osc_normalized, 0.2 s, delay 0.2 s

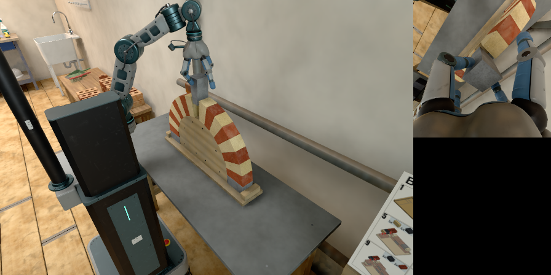R -146 -453 448, 0 0 -100, 0 -100 0, 51, tips 0 -34 156, 97 0 156, 0 36 157, -97 0 156. Base. Camera -980 95 821, 69 -47 -56, -60 -80 -7

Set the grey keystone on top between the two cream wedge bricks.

[0.007, 0.003, -0.071, -0.016, 0.009, -0.001, 0.55, 0.000, 0.000, 0.000, 0.000, 0.000, 0.000, 0.000, 0.000, 0.000, 0.000, 0.000, 0.000, 0.000, 0.000, 0.000]
